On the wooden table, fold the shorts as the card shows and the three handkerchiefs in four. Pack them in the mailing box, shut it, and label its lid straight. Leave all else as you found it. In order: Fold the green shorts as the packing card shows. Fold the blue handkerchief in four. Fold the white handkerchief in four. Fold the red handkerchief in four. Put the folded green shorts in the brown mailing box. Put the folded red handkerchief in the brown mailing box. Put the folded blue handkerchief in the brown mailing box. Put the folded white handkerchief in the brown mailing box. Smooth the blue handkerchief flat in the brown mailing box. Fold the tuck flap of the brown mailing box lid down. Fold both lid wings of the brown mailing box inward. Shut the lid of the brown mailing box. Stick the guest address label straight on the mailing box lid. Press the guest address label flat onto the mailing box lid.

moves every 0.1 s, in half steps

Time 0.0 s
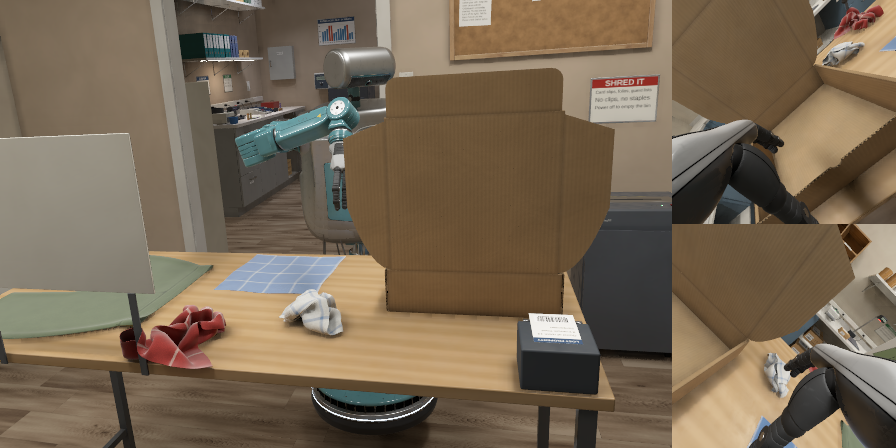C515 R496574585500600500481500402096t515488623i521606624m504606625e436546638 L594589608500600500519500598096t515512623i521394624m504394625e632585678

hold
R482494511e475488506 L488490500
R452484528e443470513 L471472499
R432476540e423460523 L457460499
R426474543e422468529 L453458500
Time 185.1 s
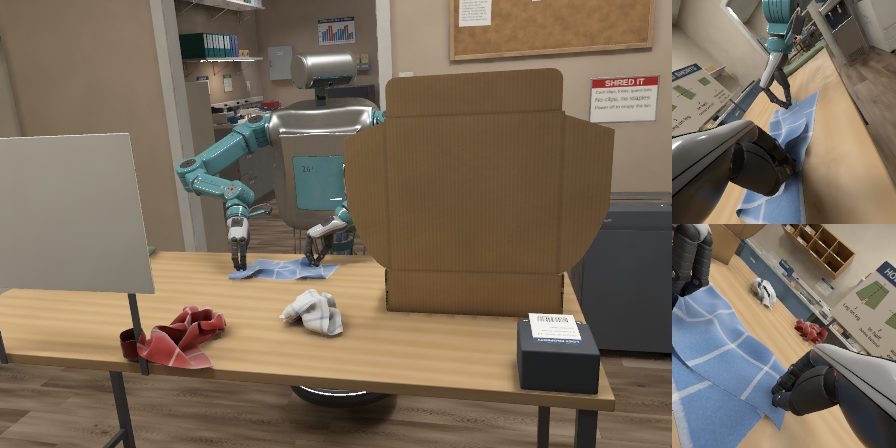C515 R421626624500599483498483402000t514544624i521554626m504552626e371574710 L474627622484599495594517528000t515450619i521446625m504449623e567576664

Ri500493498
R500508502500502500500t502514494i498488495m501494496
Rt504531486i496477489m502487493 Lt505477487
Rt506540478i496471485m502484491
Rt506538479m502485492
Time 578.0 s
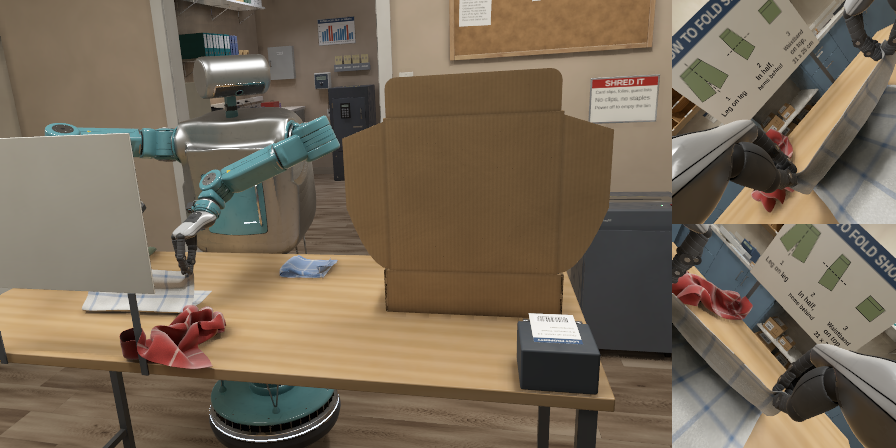C515 R340605576495597476491476403000t514543622i521555625m504555624e294536657 L400605563495597476539524589000t513460625i520449626m505451625e480538592

R505516530486500502500 L507518531486500502500e489512498
R507518529486500502500 L505518532486500502500
R505524530486500502500 L507522533486498500500
R505526530484500503500 L507524533484498501500
R506528534484500503500e494534511 L506530534484500503500
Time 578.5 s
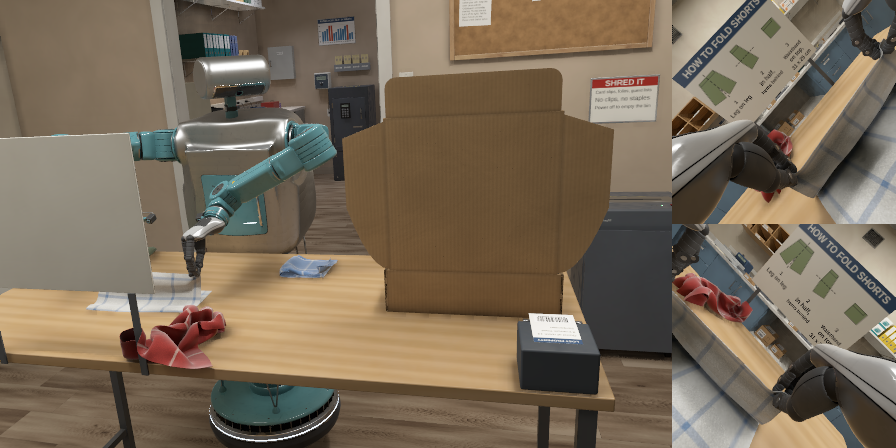C515 R342610583493593463492463408000t514543622i521555625m504555624e290545661 L401610571493593463538537585000t513460625i520449626m505451625e477543591

R507530533483500505500 L506530534484500503500
R507530531483500505500 L507530533482500503500
R505530532484500503500e493554519 L507530533482500503500
R504526526488500502500e495548519 L505528528488500502500
R504524522492500501500 L504524522492500501500
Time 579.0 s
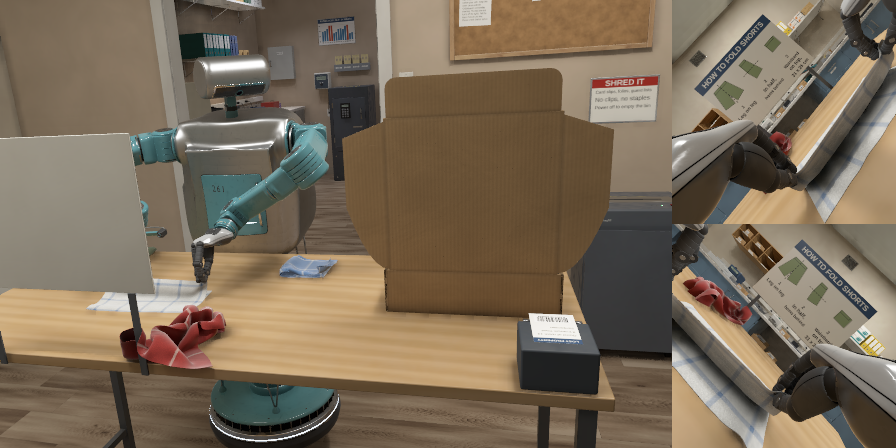C515 R343617591490586450493449414000t514543622i521555625m504555624e289557664 L403617580490586450537550578000t513460625i520449626m505451625e471554591

R505522517492500501500 L505522515494500501500
R505526517494500501500 L505524517494500501500
R503524516494498501500 L505524517494500501500e495540507
R503522516494498501500 L503522516494500501500e499542508
R502514512 L502514510
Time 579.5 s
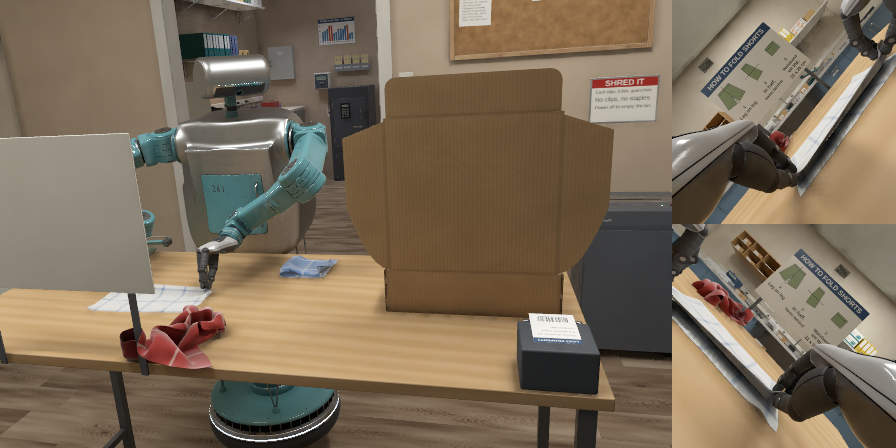C515 R344624596490582444495443418000t514543622i521555625m504555624e290563666 L404624585489582444536555575000t513460625i520449626m505451625e470562593

L501506504
hold
hold
R501500504 L501500506
R501500508 L502500510e507514503
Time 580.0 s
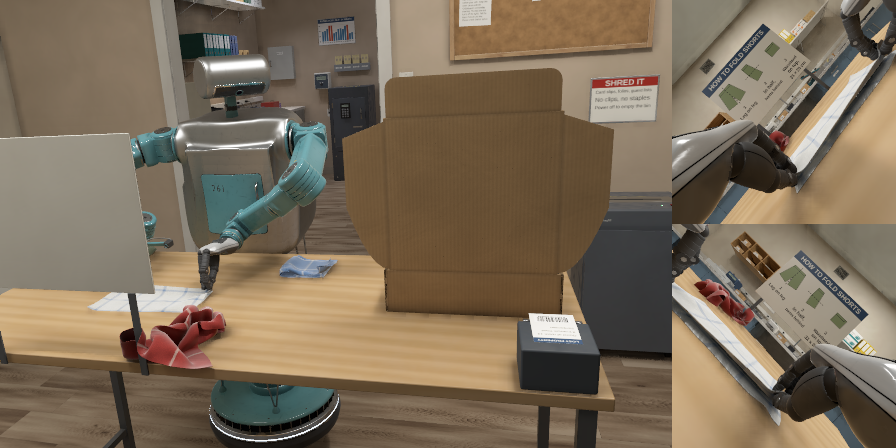C515 R344624597490582443495443418000t514543622i521555625m504555624e290564666 L404624585489582444536556575000t513460625i520449626m505451625e469564593

R501498504t502502500i499497499m501500500 L501498504t502490496i500505498m500501499e511518504
R501494496t502496501i500501500m500503500 L499496496t502495498i500502499m499499500e512510502
R500492490t501486502i500509501m500510501 L496492490t502504499i501493500m499492500e508500501
R498490490t501492502i500504501m500504501 L494490491t502498499i501494501m500497500
R499492492t500489501i500508501m500507501 L495492493t502503499i501489499m500492500
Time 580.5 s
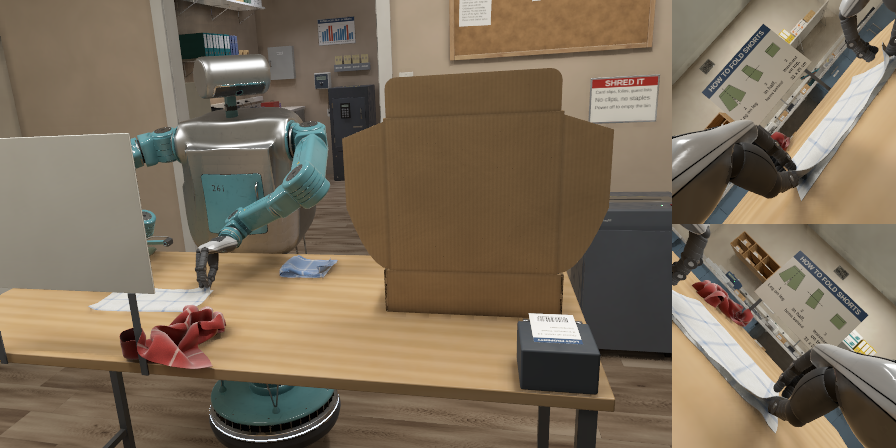C515 R344623596490582444495443418012t515533625i521561626m504561625e290563666 L403623585489582444536556575001t515462624i521445626m504446625e472565593

Rt500492500i500507500m500506500 L497496496t501509500i500487499m500490500
R504498512 L502496512t500512500i500488499m500487500
R507498527 L507496527i500492500
R506498537 L506498537
R506494536t500499500i500501500m500501500e494514523 L506496536
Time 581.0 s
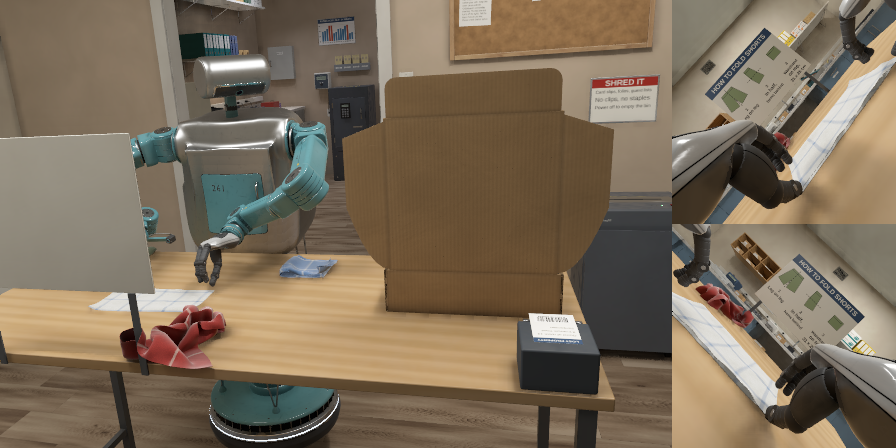C515 R345622601490582444495443418026t515526624i521567625m504567625e289564668 L404622590489582444536556575025t515473624i521433625m504432625e471567594

R506482525i500501500m500501500 L506484525t500502500i500499500m500499500
R503470516t500498500i500502500m500502500 L505470515t500503500i500498500m500498500
R504462510 L502462510
R501462508502500500500t500498500i500502500m500502500 L499462508i500498500m500498500
R496464499508492501500 L494462499508508497500
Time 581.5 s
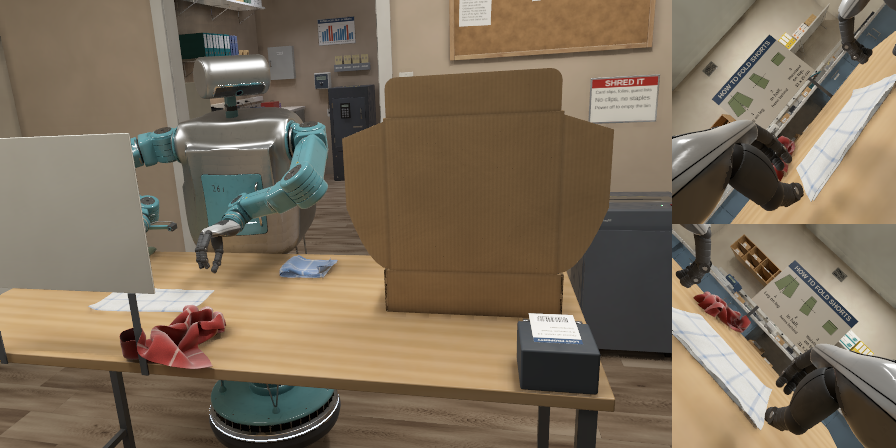C515 R346614605490582444495443418030t515524624i521569625m504569625e287562672 L405615594489582444536556575030t515476624i521431625m504430625e471565593

R490464489516482501500t500498500i500502500m500502500 L489464492515518493500t500502500i500498500m500499500
R488464486520478501500m500501500 L484464488519522491500m500499500
R488466486522478500500t500498500m500502500 L484464490521522492500t500502500m500498500
R487466484522478500500i500501500m500501500 L484464488521522492500
R487464484522478500500t501498500i500502500m500502500e494446523 L484466488521522492500t500502500i500498500m500498500e539442502
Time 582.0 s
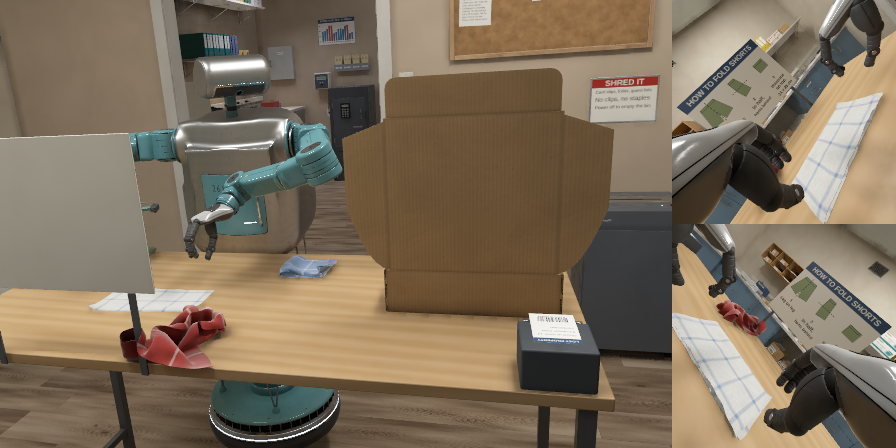C515 R343605602498592460513461409034t515522624i521571625m504572625e283549682 L400605592487592463555538574034t515478624i521429625m504428625e481552592

R487464484522478500500m500501500 L482464489521522492500e537442502
R487464484522478500500t500498500m500502500 L482464489519522493500t500502500m500499500e529446505
R489466484522478498500i500501500m500501500e501468506 L484466488519522493500m500499500
R489466484522478498500t500498500i500501500m500501500e502474500 L484464488521522492500t500502500i500499500m500498500
R490466486522478500500i500501500m500501500e505472493 L484464488521522494500m500499500e513472508
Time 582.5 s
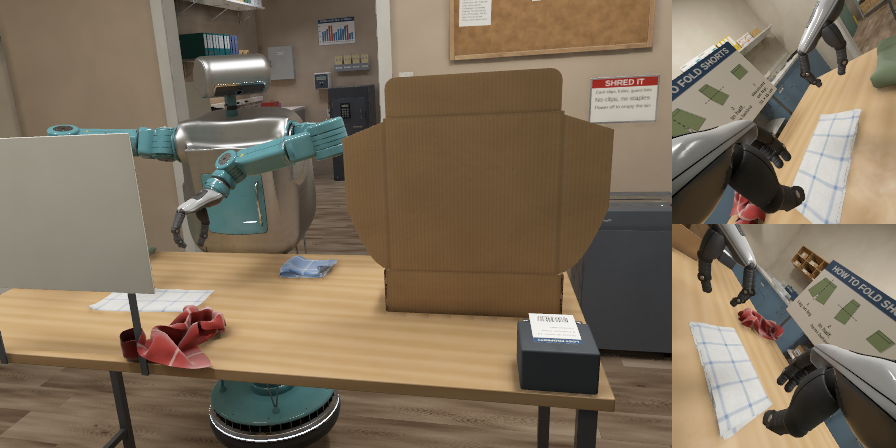C515 R340596598504598479532479408039t515520624i521574626m504574625e283538684 L396596589488598483572520567039t515480624i522427625m504426625e488538593

R490466486520478501500e506472487 L484466488519522495500e511464508
R494480491512486500500 L490480491513514496500
R500490498504494499500
hold
L500502500
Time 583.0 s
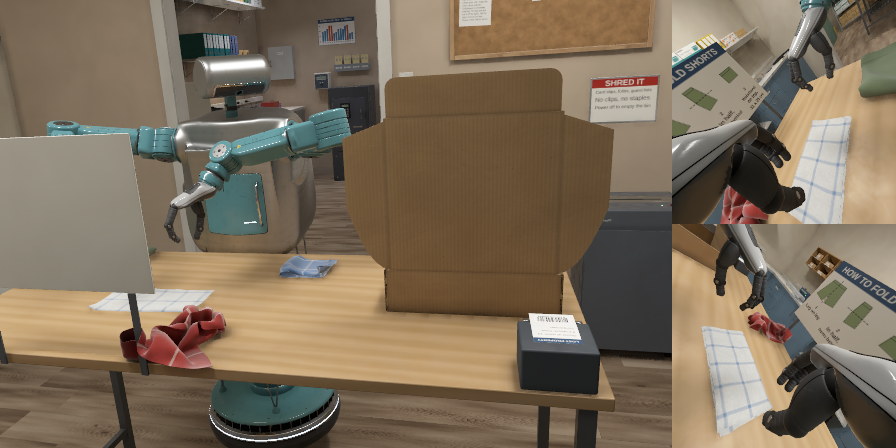C515 R339592597506599487540486409040t515519624i521574626m504574625e284534682 L394592589490599492577513562040t515481624i522426625m504426625e489533594

hold
B504501500
B515502500
B525502500
B527502500
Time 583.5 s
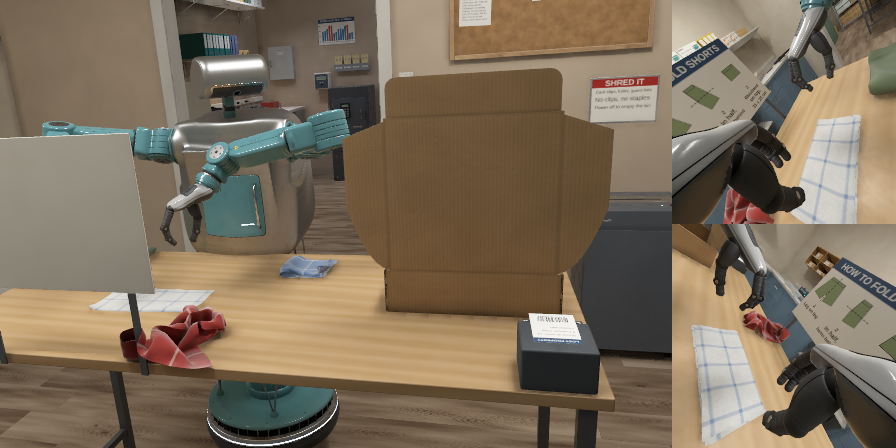C515 R338592589505599487540486409040t515519624i521574626m504574625e283534676 L393592581490599492577513562040t515481624i522426625m504426625e488533588

B517501500
hold
hold
hold
hold
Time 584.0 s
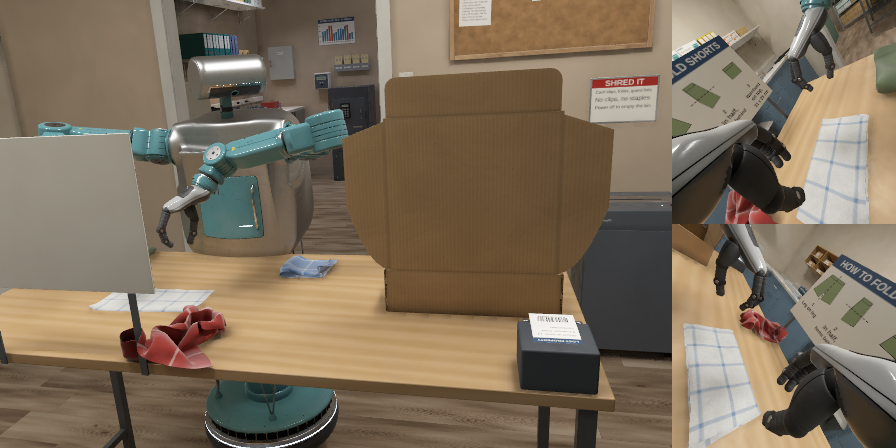C515 R338592587505599487540486409040t515519624i521574626m504574625e282534672 L393592579490599491577513562040t515481624i522426625m504426625e488533584

hold
hold
hold
hold
R499506492502486502500 L479504509500512498500
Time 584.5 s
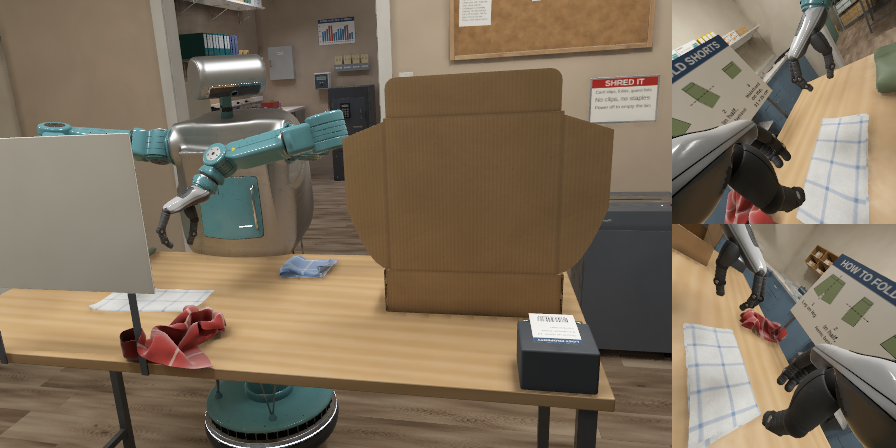C515 R338592587505599487541486410040t515519624i521574626m504574625e282534672 L392592579490599491578513562040t515481624i522426625m504426625e488533584

R495512485502472502500 L459506521502524498500
R495516481502468502500 L451510524502528498500
R495514481502468502500 L451510522502528498500
R497514480503468504500 L451508522502528498500
R495514481503466504500 L451508522502528498500e455494497
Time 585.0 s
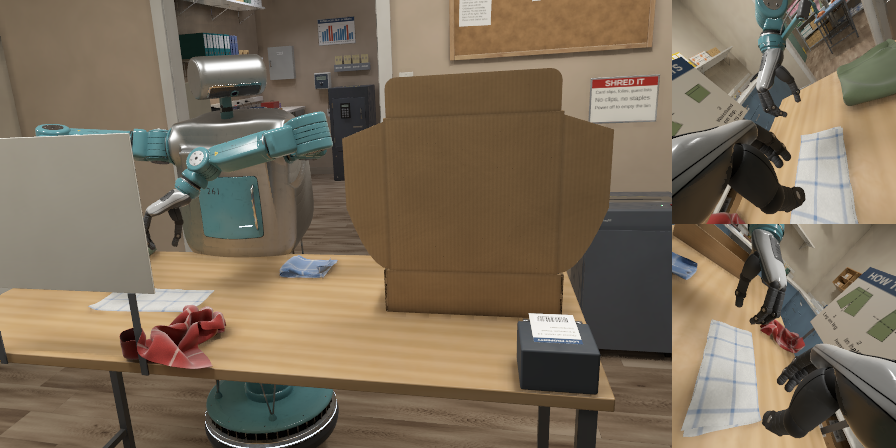C515 R337596582506599492566490425040t515519624i521574626m504574625e283536665 L379595585491599495591510540040t515481624i522426625m504426625e477533583

R495514481503466504500 L451508524502528498500e453492500
R497514480502466502500 L451508524502528498500e454494502
R497512480502466502500 L451508524502528498500
R497516482503468504500 L451512522502528498500
R501524484501472504500 L448522517502526498500
